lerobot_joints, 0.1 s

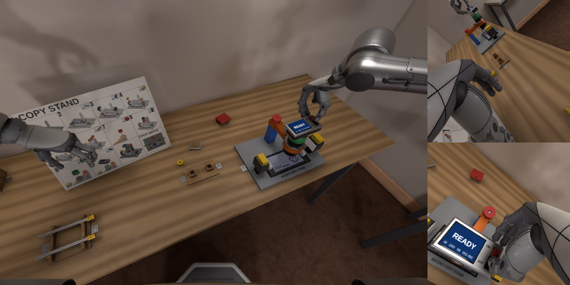R joints 69 79 -74 120 78 -62 36, 587 -318 241, -28 -12 -95, 88 37 -30, 29, tips 16 31 132, 25 76 135, 7 76 134, -11 44 68. L joints 29 101 -46 122 126 -46 -63, 435 413 188, 0 0 -100, -23 97 0, 72, tips 11 -7 134, 25 -95 136, 7 -95 135, -11 -43 71. Torso joints 788. Base. Head 0 52. Camera 130 0 679, 62 0 -79, 0 -100 0
{"right_j1.pos": 69.1, "right_j2.pos": 79.1, "right_j3.pos": -73.7, "right_j4.pos": 119.8, "right_j5.pos": 78.0, "right_j6.pos": -62.5, "right_j7.pos": 36.4, "right_grip.pos": 28, "right_thumb_x.pos": 15.6, "right_thumb_y.pos": 31.0, "right_thumb_z.pos": 131.8, "right_index_x.pos": 25.5, "right_index_y.pos": 75.7, "right_index_z.pos": 134.9, "right_middle_x.pos": 6.6, "right_middle_y.pos": 75.8, "right_middle_z.pos": 134.3, "right_ring_x.pos": -10.7, "right_ring_y.pos": 43.6, "right_ring_z.pos": 68.0, "left_j1.pos": 29.3, "left_j2.pos": 101.2, "left_j3.pos": -46.3, "left_j4.pos": 122.3, "left_j5.pos": 126.4, "left_j6.pos": -45.8, "left_j7.pos": -63.4, "left_grip.pos": 69, "left_thumb_x.pos": 11.4, "left_thumb_y.pos": -6.8, "left_thumb_z.pos": 134.0, "left_index_x.pos": 25.1, "left_index_y.pos": -94.9, "left_index_z.pos": 135.7, "left_middle_x.pos": 6.8, "left_middle_y.pos": -94.6, "left_middle_z.pos": 135.2, "left_ring_x.pos": -11.0, "left_ring_y.pos": -43.3, "left_ring_z.pos": 71.2, "t1.pos": 787.5, "forward.pos": 0.0, "left.pos": 0.0, "turn_left.pos": 0.0, "pan.pos": 0.0, "tilt.pos": 51.6}

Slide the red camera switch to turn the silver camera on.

{"right_j1.pos": 70.4, "right_j2.pos": 80.0, "right_j3.pos": -72.8, "right_j4.pos": 119.5, "right_j5.pos": 80.4, "right_j6.pos": -63.7, "right_j7.pos": 35.1, "right_grip.pos": 39, "right_thumb_x.pos": 13.6, "right_thumb_y.pos": 23.0, "right_thumb_z.pos": 132.8, "right_index_x.pos": 25.5, "right_index_y.pos": 81.7, "right_index_z.pos": 134.9, "right_middle_x.pos": 6.6, "right_middle_y.pos": 81.8, "right_middle_z.pos": 134.3, "right_ring_x.pos": -10.7, "right_ring_y.pos": 43.6, "right_ring_z.pos": 70.0, "left_j1.pos": 29.3, "left_j2.pos": 101.2, "left_j3.pos": -46.3, "left_j4.pos": 122.3, "left_j5.pos": 126.4, "left_j6.pos": -45.8, "left_j7.pos": -63.4, "left_grip.pos": 69, "left_thumb_x.pos": 11.4, "left_thumb_y.pos": -6.6, "left_thumb_z.pos": 134.0, "left_index_x.pos": 25.0, "left_index_y.pos": -95.0, "left_index_z.pos": 135.6, "left_middle_x.pos": 6.7, "left_middle_y.pos": -94.8, "left_middle_z.pos": 135.6, "left_ring_x.pos": -11.0, "left_ring_y.pos": -43.4, "left_ring_z.pos": 70.5, "t1.pos": 787.6, "forward.pos": 0.0, "left.pos": 0.0, "turn_left.pos": 0.0, "pan.pos": 0.0, "tilt.pos": 51.6}
